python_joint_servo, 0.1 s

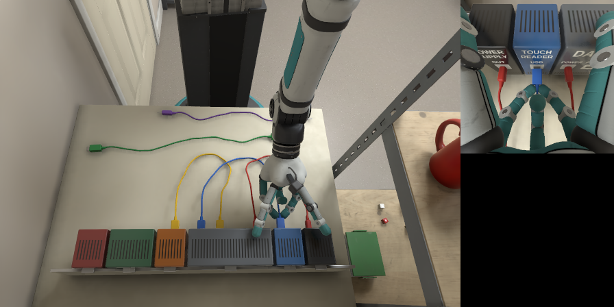R joints -6 64 113 17 -42 143, 624 14 59, 69 -12 -72, -67 -48 -57, 87, tips 0 -124 123, 112 -36 129, 6 8 147, 13 -17 93, -9 -4 147. Torso joints 897. Base. Camera 768 -174 756, -41 13 -90, 19 98 6
arm.servo_j([-0.111, 1.123, 1.974, 0.297, -0.732, 2.498])
arm.gripper.move(0.087)
arm.move_thumb(0.000, -0.124, 0.123)
arm.move_index(0.112, -0.036, 0.129)
arm.move_middle(0.006, 0.008, 0.147)
arm.move_ring(0.013, -0.017, 0.093)
arm.move_little(-0.009, -0.004, 0.147)
torso.move(0.897)
base.move(0.000, 0.000, 0.000)

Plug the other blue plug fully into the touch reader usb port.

arm.servo_j([-0.111, 1.123, 1.973, 0.297, -0.731, 2.498])
arm.gripper.move(0.086)
arm.move_thumb(0.000, -0.124, 0.122)
arm.move_middle(-0.006, -0.004, 0.137)
arm.move_little(0.006, 0.005, 0.137)
